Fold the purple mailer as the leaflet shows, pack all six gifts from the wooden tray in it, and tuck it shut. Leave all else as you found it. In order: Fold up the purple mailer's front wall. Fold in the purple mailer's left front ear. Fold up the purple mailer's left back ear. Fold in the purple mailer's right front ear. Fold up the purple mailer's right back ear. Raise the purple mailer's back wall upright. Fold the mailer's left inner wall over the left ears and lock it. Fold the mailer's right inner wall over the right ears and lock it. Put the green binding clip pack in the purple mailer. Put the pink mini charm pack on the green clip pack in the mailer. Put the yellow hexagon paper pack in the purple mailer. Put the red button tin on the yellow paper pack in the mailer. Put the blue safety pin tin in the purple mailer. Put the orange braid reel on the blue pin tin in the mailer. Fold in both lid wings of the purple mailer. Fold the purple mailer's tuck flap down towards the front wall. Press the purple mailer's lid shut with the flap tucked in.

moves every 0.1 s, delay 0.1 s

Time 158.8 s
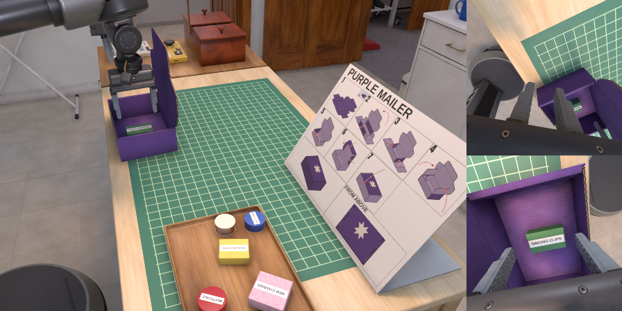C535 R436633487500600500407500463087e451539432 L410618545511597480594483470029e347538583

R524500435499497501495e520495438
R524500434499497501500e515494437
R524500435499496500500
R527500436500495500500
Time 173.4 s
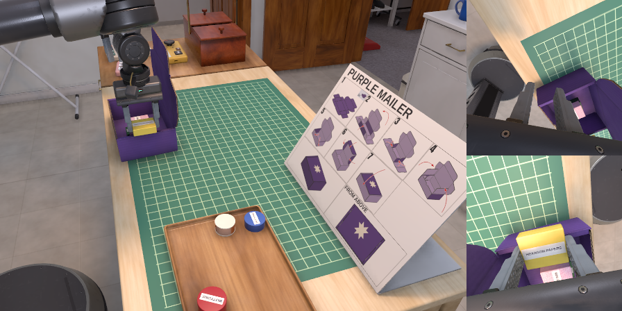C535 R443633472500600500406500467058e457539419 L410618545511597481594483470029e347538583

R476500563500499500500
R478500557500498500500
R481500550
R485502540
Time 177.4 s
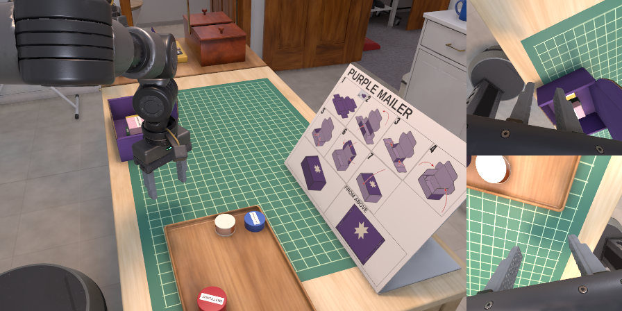C535 R469636408500600501433501426068e456538356 L410618545511597481594483470029e347538583

R528506434499480499500
R528506435499480499500
R528506435500480499500
R526505439500481500500
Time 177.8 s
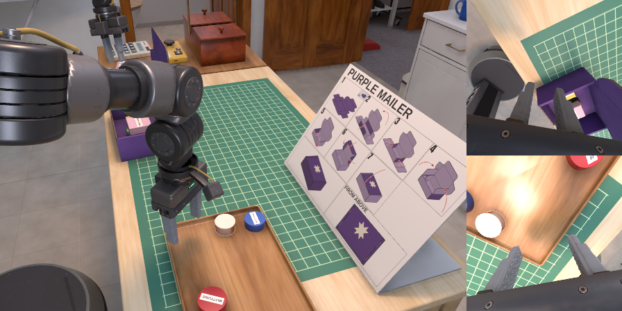C535 R481638382500600501455500411068e448542338 L410618545511597481594483470029e347538583

R525505443500483499500
R521504453499486499500e494510492
R516503463499488499500e496511495
R509501480e498505497
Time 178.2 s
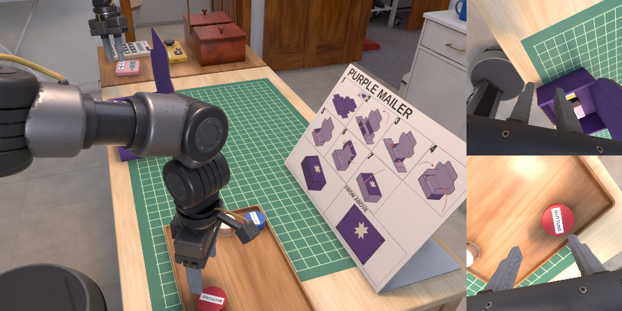C535 R491640359500600501478501403068e443546331 L410618545511597481594483470029e347538583

R504500493
hold
hold
hold
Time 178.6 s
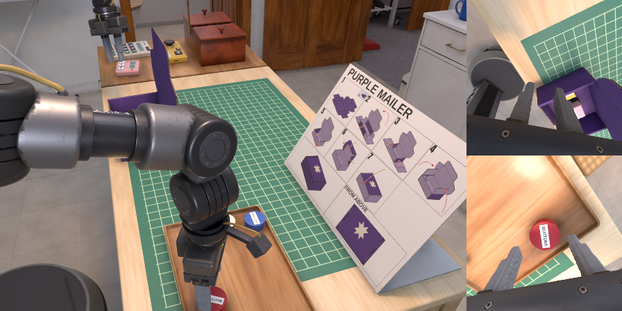C535 R493641353500600501483501401068e442547330 L410618545511597481594483470029e347538583

R500515500
R500529499
R500532499499499501500e506517507 Le501500500
R500524500
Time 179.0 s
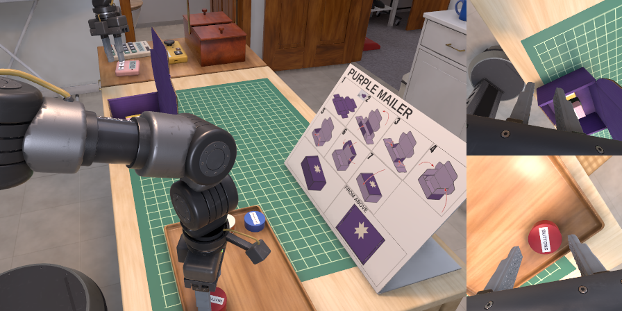C535 R493646353500600500483500401068e443549332 L410618545511597481594483470029e347538583

R499514500
hold
hold
R500499500500500500476
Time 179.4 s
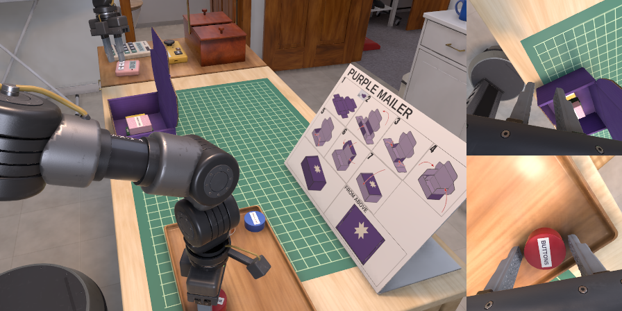C535 R493653353500600500484500401068e445553333 L410618545511597481594483470029e347538583

hold
hold
hold
hold
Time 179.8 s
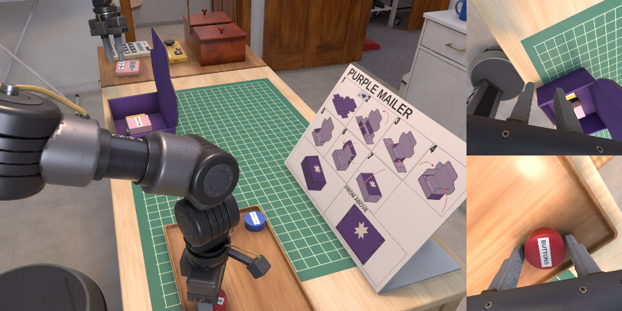C535 R494653353499600500484500401054e445553333 L410618545511597481594483470029e347538583

hold
hold
hold
R499482501500501500490
R498466504
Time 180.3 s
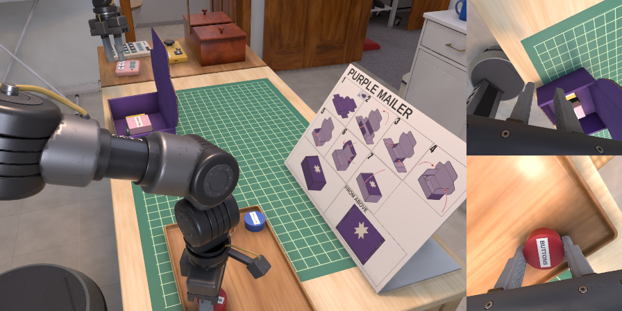C535 R493653353499600500484500401050e445553333 L410618545511597481594483470029e347538583

R495464512500504500500
R489475523500507500500
R483485538500511500500
R478492551500515500500
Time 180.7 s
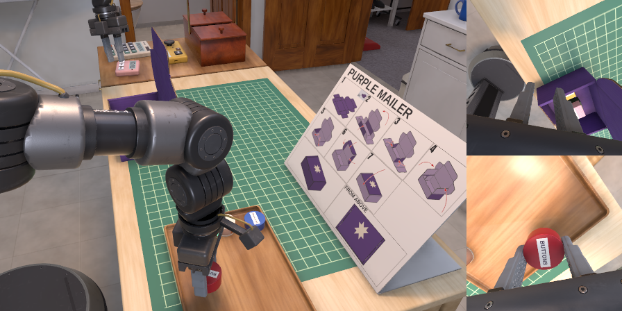C535 R490640360500600500477500403050e443549331 L410617545511597481594483470029e347538583

R475494561500518501500e513495517
R472494565500519501500e517494523
R472493565500519500500e519495529
R471494565501520500500e520495535
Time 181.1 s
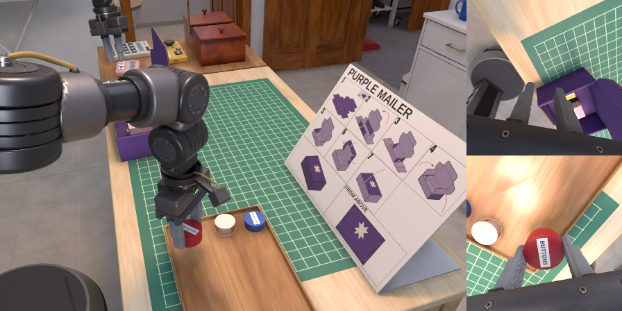C535 R480638384500600499454499411050e447547337 L410618545511597481594483470029e347538583

R471494565501520501500e522490542
R472494565501520501500e522488548
R472494565500520501500
R472494566500520500500e519494556
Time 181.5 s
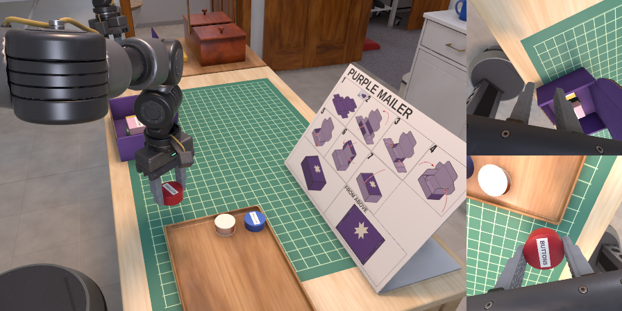C535 R468635410500600500431500427050e455544353 L410618545511597481594483470029e347538583

R472494565500518500500e515488561
R472494565501517500500e511488564
R472495565500515500500e507493566
R473496565500512501500e503499566
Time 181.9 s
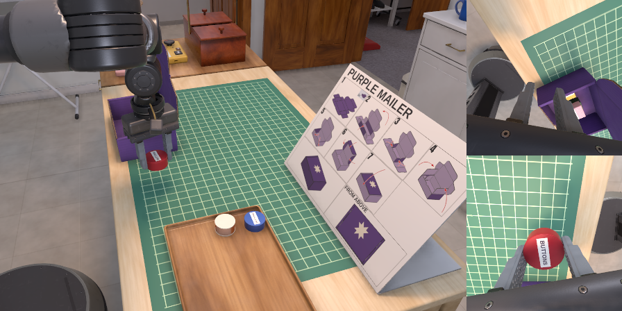C535 R457633436500600500416500446050e461540378 L410618545511597481594483470029e347538583

R474499566500509501500e498501568
R476499566501506500500e492495568
R475500566501504500500e486491569
R476499566501503500500e481494568
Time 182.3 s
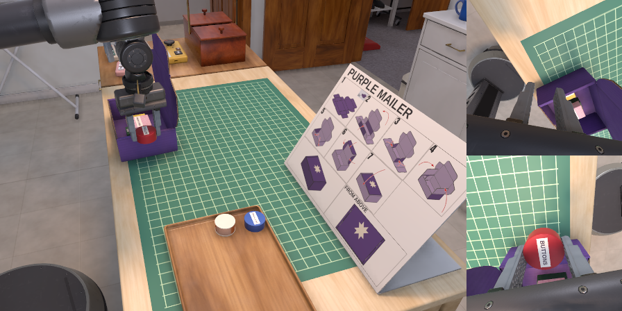C535 R446633462500600500410500457050e460539405 L410618545511597481594483470029e347538583

R475499566500503500500
R476499565500503499500
R477499562501503499500
R479500557501503500500
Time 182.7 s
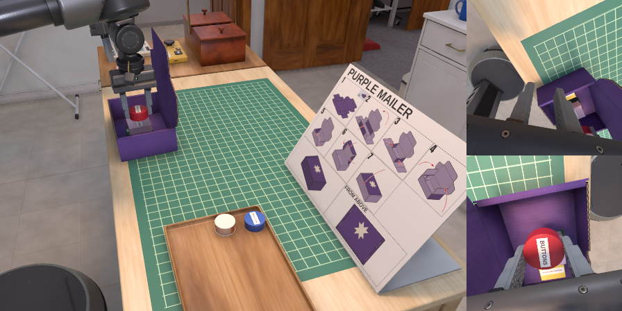C535 R436633489500600499408499461050e451538432 L410618545511597481594483470029e347538583

R482500549501503500500
R485502539
R490509527501501500500
R494518517500501500500e487512517
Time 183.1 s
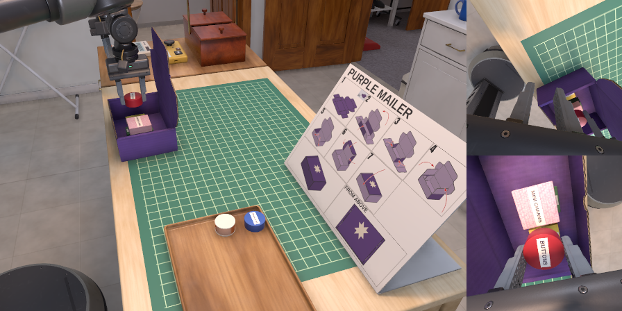C535 R428633508500600500407499464050e439541450 L410618545511597481594483470029e347538583

R498527508e492518511
R499532502e495520507
R500529500
R501520500
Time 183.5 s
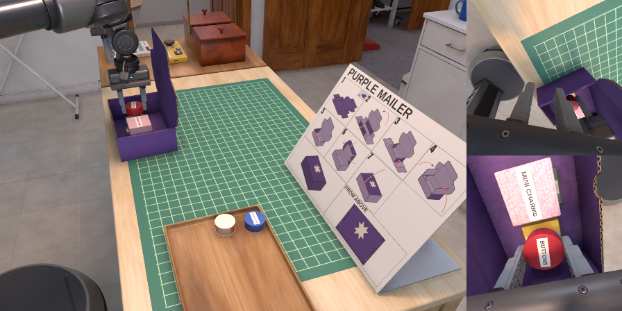C535 R427644511499600499407499464050e435548456 L410618545511597481594483470029e347538583

R500510500
R500504499501500500514
hold
hold
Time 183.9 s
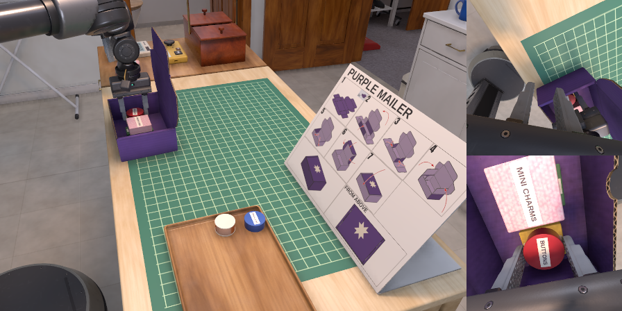C535 R428648511499600500407500464061e435552456 L410618545511597481594483470029e347538583

hold
R500496500
R500481500
R500465499
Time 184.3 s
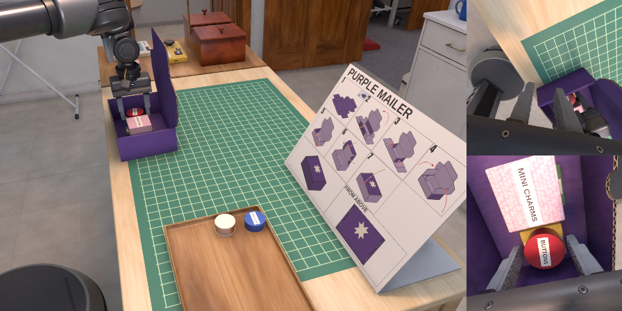C535 R428647511499600500407500464064e435552456 L410618545511597481594483470029e347538583

R501462496
R502470490
R507483478
R514493464499499500500e523489470
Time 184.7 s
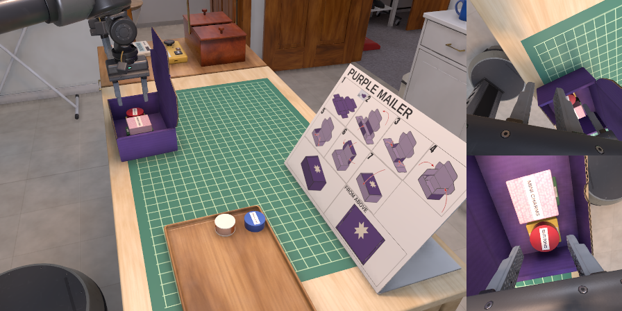C535 R428634508500600501407500464064e437543453 L410618545511597481594483470029e347538583

R520498449e530491457
R523499438500498500497e534493445
R524499433500498500500e533494438
R525499431500498500500e528494436
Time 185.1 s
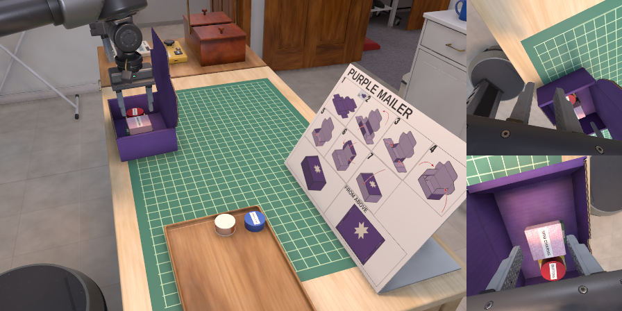C535 R437633487500600501407500463063e449539436 L410618545511597480594483470029e347538583

R525500432
R525500433499498501500
R526500434
R528500436499497500500e508495435
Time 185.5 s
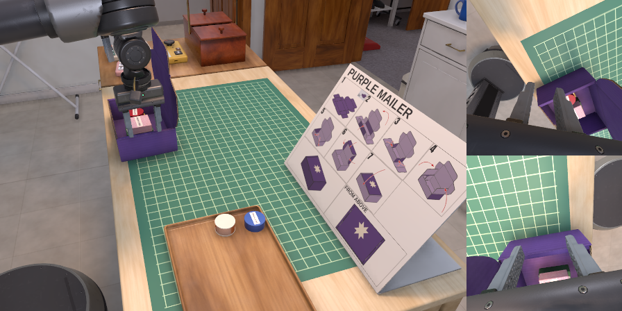C535 R447633460500600501408500460061e459538410 L410618545511597481594483470029e347538583

R533502441500495500500
R539503447500493500500
R548505453499491500500
R555507458499489500500e497501467
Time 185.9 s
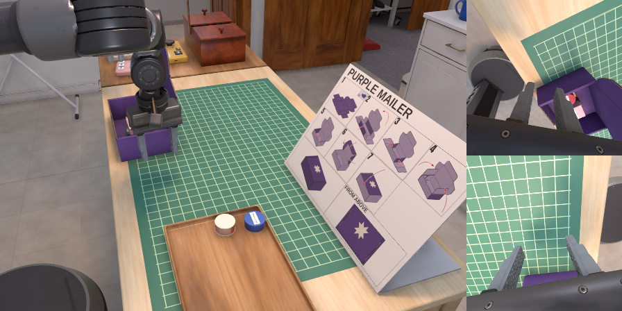C535 R462634437500600501412500453061e462537385 L410617545511597481594483470029e347538583

R558508461500487500500e497501477
R559508462500487499500
R560507462500487499500
R560507462500486499500e501513498
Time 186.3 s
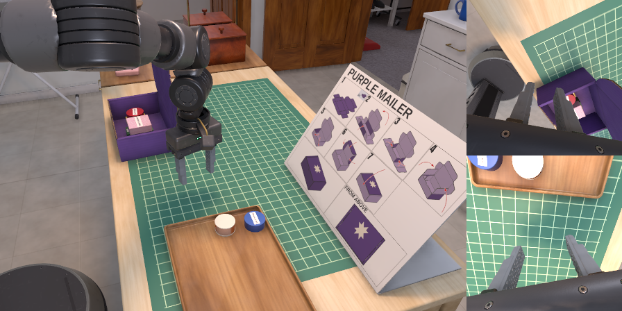C535 R485637421499600500421500439061e461538374 L410618545511597481594483470029e347538583

R556507464500487499500e502516503
R551507468499489499500e504517509
R543506474499491499500e504516516
R534505480500492499500e503515517
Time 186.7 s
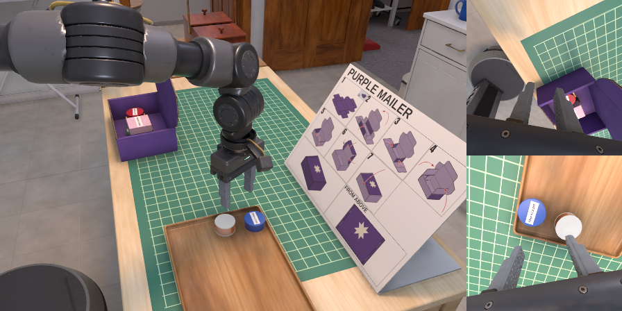C535 R507639407499600500432500426061e461544374 L410617545511597481594483470029e347538583

R519503489
hold
hold
hold
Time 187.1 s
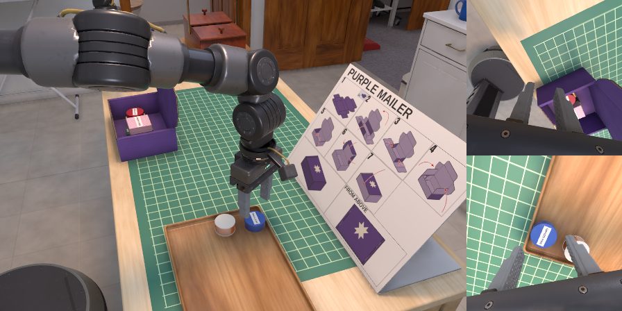C535 R514641403500600500437500423061e462548379 L410618545511597481594483470029e347538583

hold
R501513501
R501525501
R500527501
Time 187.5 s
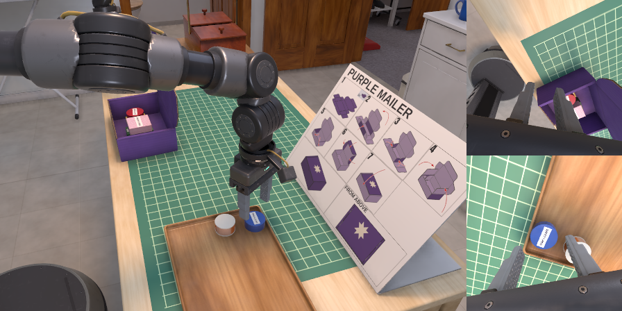C535 R514644403500600500437500423061e462549379 L410618545511597481594483470029e347538583

R501520501499500500500
R500511501
hold
hold
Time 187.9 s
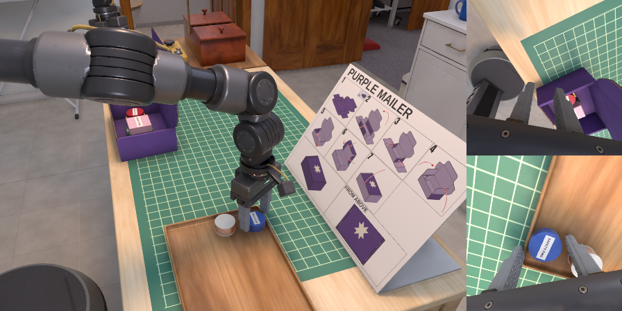C535 R515651404500600499437499423061e462555383 L410618545511597481594483470029e347538583

R500500500500500500477
hold
hold
hold
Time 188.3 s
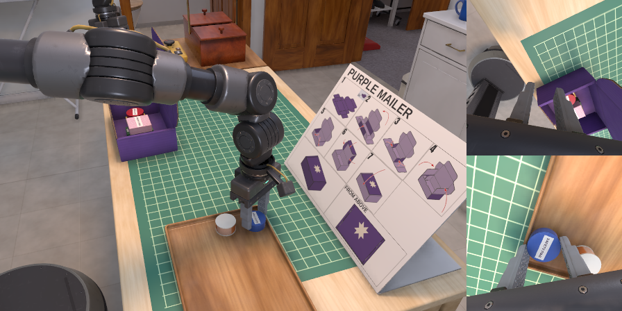C535 R514651404500600499437499423045e462555383 L410618545511597481594483470029e347538583

hold
hold
R498482501500500500490
R495465503500501500500
R488462508501503500500
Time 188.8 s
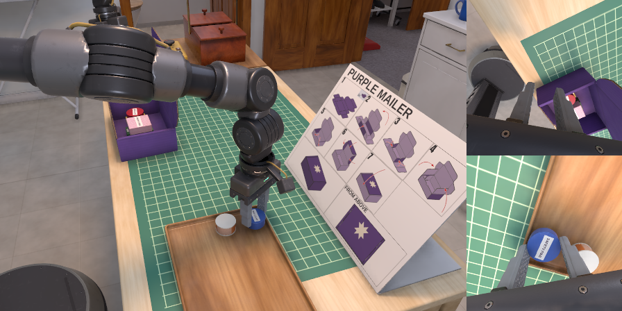C535 R514647404500600499436499423045e462554382 L410618545511597481594483470029e347538583

R476474514500505500500
R462484523500508500500
R450490532500511501500e496488482
R441492537500513501500
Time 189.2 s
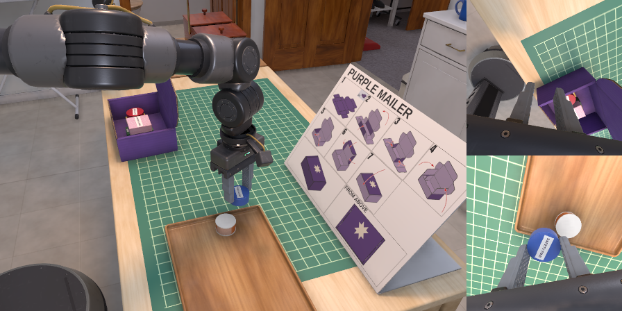C535 R503637411501600500430500429045e461545374 L410618545511597481594483470029e347538583

R438492539500514501500
R438491540500513501500e501489507
R437492540500513501500e503490518
R439492541500513501500e503490527
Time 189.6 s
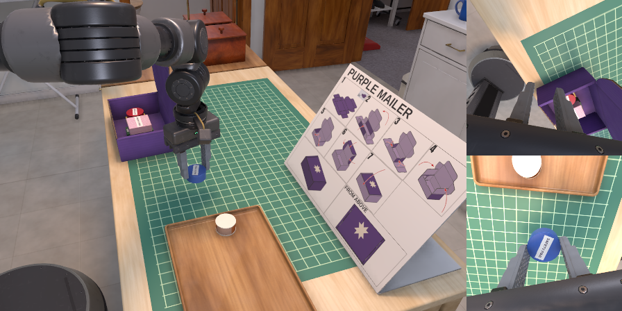C535 R478633426501600500418500443045e461542372 L410617545511597481594483470029e347538583

R442494542500513501500e503488535
R448495547500511501500e502488547
R456495553500509501500e501492554
R463498559500506501500e498499560
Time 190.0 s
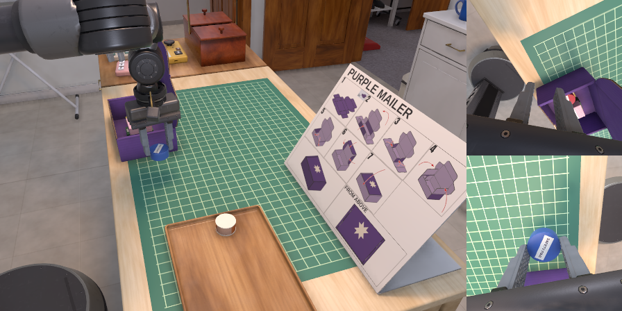C535 R456631443501600499410500457045e462537386 L410617545511597481594483470029e347538583

R469499564500504501500e493501566
R475500560500503501500e490501560
R479500554501503500500
R483502543
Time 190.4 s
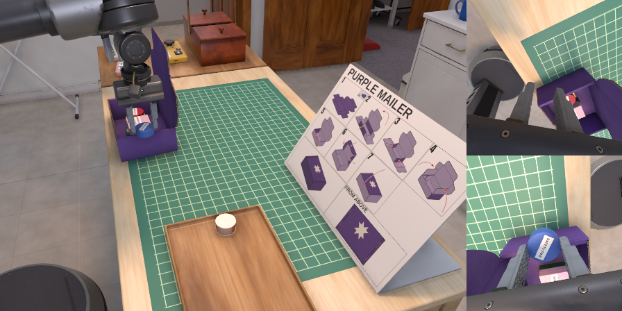C535 R444631467499600499407499463045e459537411 L410618545511597481594483470029e347538583

R487507533501501500500
R492519520500501500500
R497531509
R499538503
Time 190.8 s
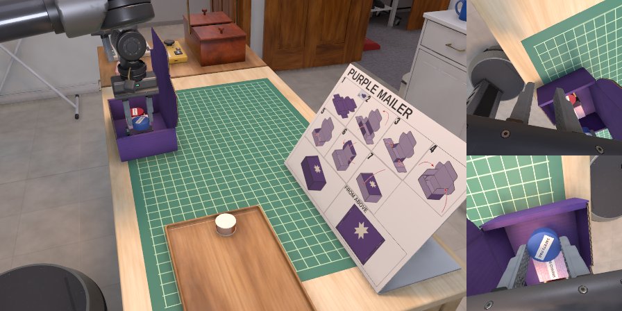C535 R439636479499600499406499465045e455541425 L410618545511597481594483470029e347538583

R500537500
R500531499
R500521500
R500511500
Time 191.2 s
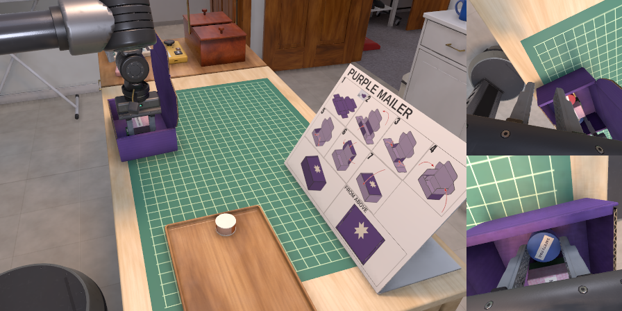C535 R440649480499600499406499465045e454551428 L410618545511597481594483470029e347538583

R499504500500500500514
hold
hold
hold
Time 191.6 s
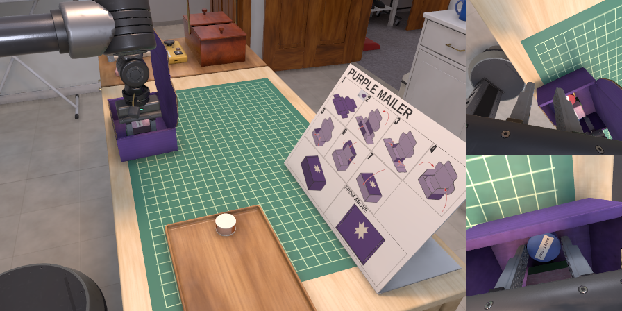C535 R439651480499600499406499465056e454554428 L410618545511597481594483470029e347538583

R500496500
R500479500
R501461500
R501456498
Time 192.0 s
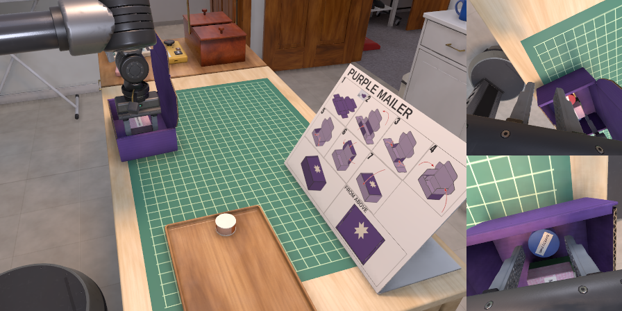C535 R439646480499600499406499465059e454552428 L410618545511597481594483470029e347538583

R502465493500500500500e501467492
R506479483e504472483
R511489470
R517496453
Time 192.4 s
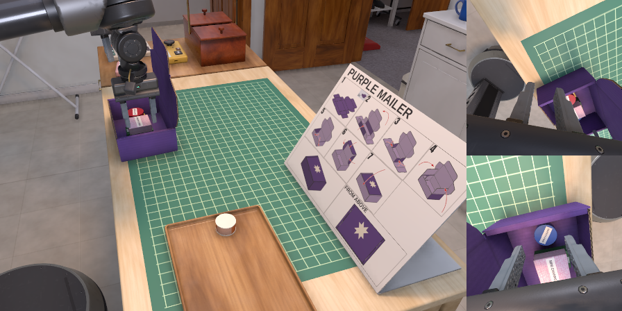C535 R441634475500600500406500465059e455539424 L410618545511597480594483470029e347538583

R523498440
R527500434e512496434
R530501433e507496433
R534502437
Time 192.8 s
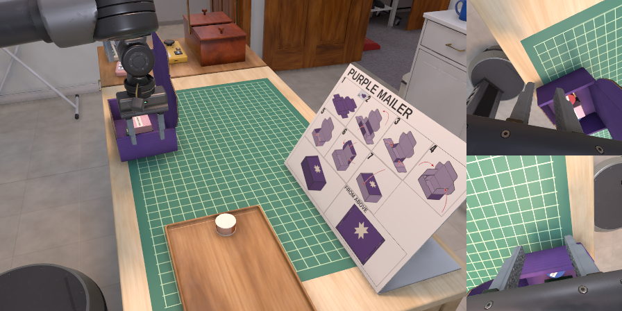C535 R451633452500600500406500465059e461537402 L410617545511597481594483470029e347538583

R540505440
R546507446
R551509448
R552510450
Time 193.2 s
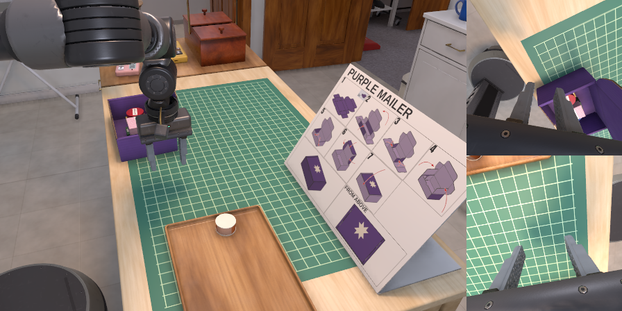C535 R468635429499600500407499464059e461538377 L410618545511597481594483470029e347538583

R551509452
R549508455
R545508459
R538507466
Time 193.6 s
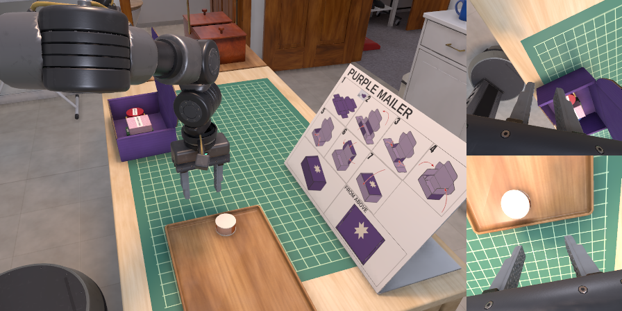C535 R488639410499600500407499464059e459542365 L410618545511597481594483470029e347538583

R530506472
R518503484
hold
hold
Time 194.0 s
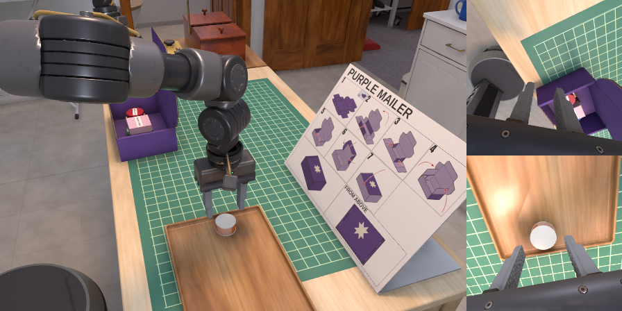C535 R499641400499600500407499465059e459544363 L410618545511597481594483470029e347538583

hold
hold
R500515501e502504504
R500528501
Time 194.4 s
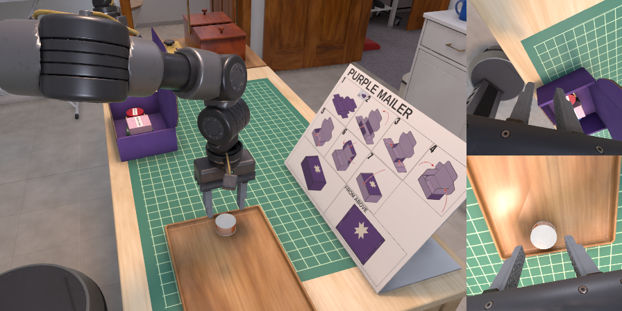C535 R499641401500600500406500465059e459544363 L410618545511597481594483470029e347538583

R500532500500500499500
R501524501
R500513501
hold
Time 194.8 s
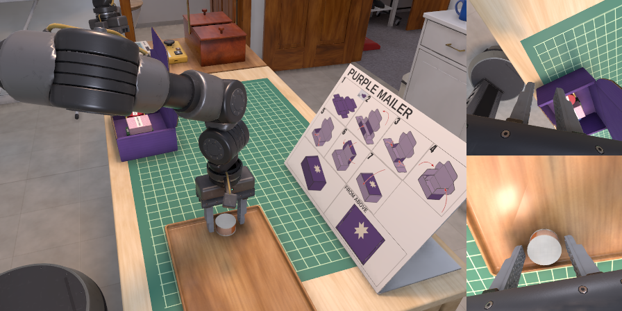C535 R499652401500600500406500465059e460550366 L410618545511597481594483470029e347538583

hold
R500500500500500500478
hold
hold
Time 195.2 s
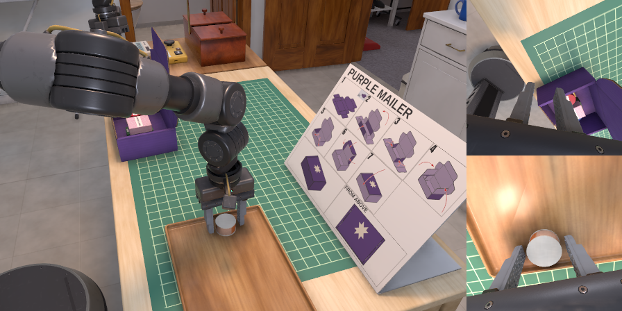C535 R499653401500600500406500465057e460550366 L410618545511597481594483470029e347538583

hold
hold
hold
hold
R500499500500500500490
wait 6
R499482501500498500500
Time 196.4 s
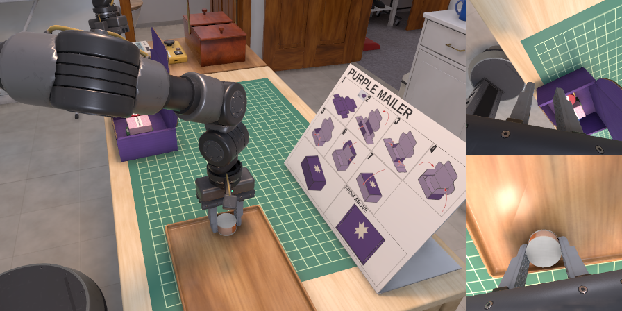C535 R499653401500600500406500465042e460550366 L410618545511597481594483470029e347538583

R496466503500494500500
R490464509500483500500
R482475514500471500500
R479485519500462500500e499491500
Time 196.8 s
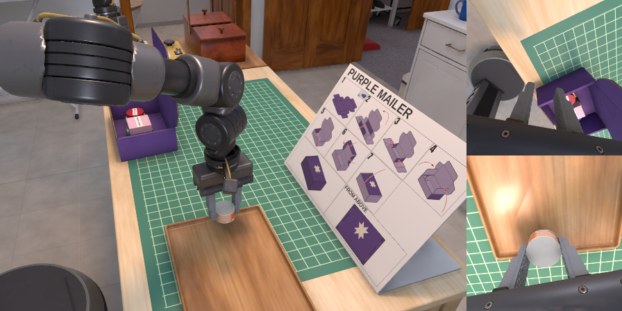C535 R497643402501600500411501455042e459544364 L410618545511597481594483470029e347538583

R478492521500460501500
R477496521500459501500
R477496522500458500500
R476496521500458500500
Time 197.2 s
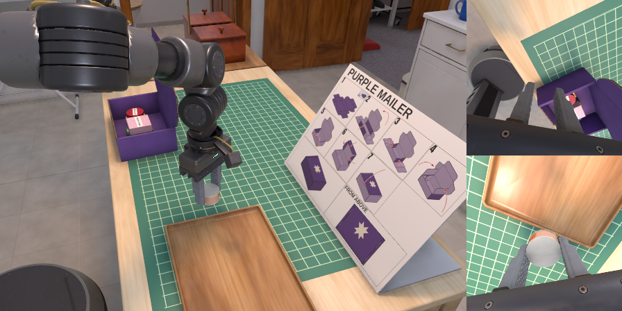C535 R488639410500600500447500415042e459541365 L410618545511597481594483470029e347538583

R476495522500458501500
R477496521500458501500
R477496522500458500500e502497510
R477496521500458500500
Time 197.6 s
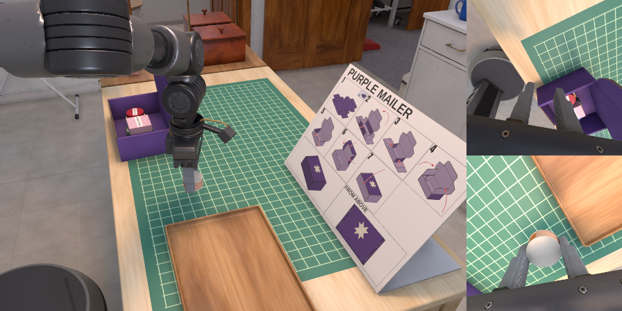C535 R479637419500600500504500400042e460538369 L410618545511597481594483470029e347538583

R476495521500458501500
R477495522500458501500
R476495522501458500500
R476496523501459500500
